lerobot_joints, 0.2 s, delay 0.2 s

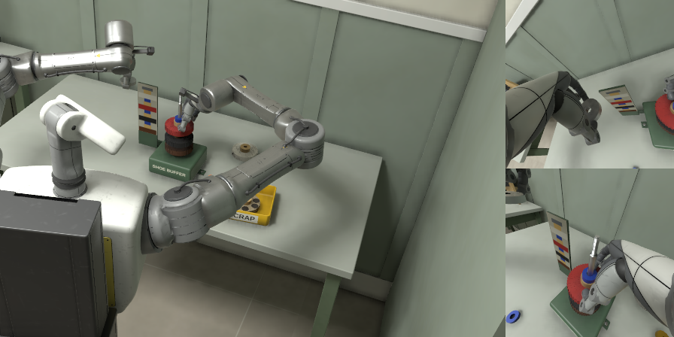R joints 80 66 -73 93 -92 44 -128, 685 -139 914, -3 46 -89, 100 7 0, 28, tips 15 20 122, 17 81 123, 7 47 80, -11 43 71. L joints 94 38 -64 98 63 -99 86, 704 27 1029, 0 0 -100, -98 -20 0, 26, tips 15 -20 122, 17 -77 124, 7 -49 68, -11 -47 60. Torso joints 558. Base. Camera -850 -347 1929, 80 -2 -60, 5 -99 10
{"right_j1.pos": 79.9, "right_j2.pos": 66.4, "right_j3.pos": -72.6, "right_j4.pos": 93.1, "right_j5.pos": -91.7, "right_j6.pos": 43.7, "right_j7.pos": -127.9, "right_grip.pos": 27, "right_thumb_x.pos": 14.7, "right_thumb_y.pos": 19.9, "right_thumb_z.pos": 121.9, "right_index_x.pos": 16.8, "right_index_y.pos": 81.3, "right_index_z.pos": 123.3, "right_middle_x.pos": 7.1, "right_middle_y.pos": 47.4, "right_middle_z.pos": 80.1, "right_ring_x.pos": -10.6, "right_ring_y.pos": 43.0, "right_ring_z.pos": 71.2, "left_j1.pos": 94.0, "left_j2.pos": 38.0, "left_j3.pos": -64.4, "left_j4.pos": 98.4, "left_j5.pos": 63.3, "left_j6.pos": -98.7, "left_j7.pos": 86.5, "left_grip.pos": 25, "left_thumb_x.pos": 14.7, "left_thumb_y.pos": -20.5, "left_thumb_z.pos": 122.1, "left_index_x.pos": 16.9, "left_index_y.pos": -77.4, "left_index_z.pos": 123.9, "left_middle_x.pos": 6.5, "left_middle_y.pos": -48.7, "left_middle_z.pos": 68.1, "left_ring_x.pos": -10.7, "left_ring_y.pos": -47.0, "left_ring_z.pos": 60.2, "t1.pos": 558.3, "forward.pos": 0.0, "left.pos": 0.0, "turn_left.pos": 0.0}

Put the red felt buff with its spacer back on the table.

{"right_j1.pos": 80.0, "right_j2.pos": 66.0, "right_j3.pos": -72.6, "right_j4.pos": 92.8, "right_j5.pos": -91.8, "right_j6.pos": 43.8, "right_j7.pos": -127.9, "right_grip.pos": 19, "right_thumb_x.pos": 16.0, "right_thumb_y.pos": 25.8, "right_thumb_z.pos": 121.9, "right_index_x.pos": 17.9, "right_index_y.pos": 73.7, "right_index_z.pos": 123.3, "right_middle_x.pos": 7.1, "right_middle_y.pos": 47.4, "right_middle_z.pos": 80.3, "right_ring_x.pos": -10.6, "right_ring_y.pos": 43.0, "right_ring_z.pos": 71.3, "left_j1.pos": 94.0, "left_j2.pos": 38.0, "left_j3.pos": -64.4, "left_j4.pos": 98.4, "left_j5.pos": 63.4, "left_j6.pos": -98.7, "left_j7.pos": 86.4, "left_grip.pos": 11, "left_thumb_x.pos": 17.7, "left_thumb_y.pos": -31.4, "left_thumb_z.pos": 120.2, "left_index_x.pos": 18.8, "left_index_y.pos": -65.6, "left_index_z.pos": 120.1, "left_middle_x.pos": 6.5, "left_middle_y.pos": -48.8, "left_middle_z.pos": 68.1, "left_ring_x.pos": -10.7, "left_ring_y.pos": -47.1, "left_ring_z.pos": 60.2, "t1.pos": 558.3, "forward.pos": 0.0, "left.pos": 0.0, "turn_left.pos": 0.0}
